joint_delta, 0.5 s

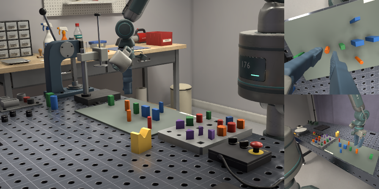R joints 22 61 87 1 32 -5, 594 -228 96, 0 1 -100, 31 95 1, 27. Torso joints 404. Base. Camera 1148 1090 425, -41 -88 -24, -90 43 -4

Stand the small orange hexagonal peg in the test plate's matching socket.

R504520483499492498500 B500500500
